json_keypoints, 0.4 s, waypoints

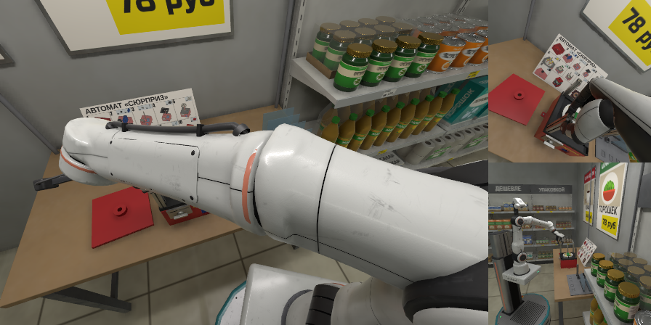R 287 493 244, 1 -2 -100, 88 48 0, 4, tips 21 48 176, 22 83 178, 10 64 89, -15 60 80, -31 59 72. Base. Camera 16 173 722, 63 12 -77, 19 -98 0
{"arm": {"points": [286.1, 496.0, 363.7, 276.5, 487.4, 243.7, 297.8, 499.0, 243.7], "thumb": [21.3, 47.7, 176.2], "index": [22.4, 82.5, 178.0], "middle": [9.5, 64.0, 89.3], "ring": [-14.6, 60.5, 79.7], "little": [-31.2, 59.4, 72.2]}, "base": [0.0, 0.0, 0.000]}

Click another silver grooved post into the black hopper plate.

{"arm": {"points": [285.5, 496.0, 354.8, 277.7, 488.4, 234.9, 295.2, 498.0, 234.8], "thumb": [25.3, 73.5, 167.2], "index": [26.7, 56.7, 168.0], "middle": [9.4, 64.2, 89.4], "ring": [-14.9, 60.9, 79.4], "little": [-30.4, 58.9, 72.6]}, "base": [-0.1, 0.0, 0.000]}
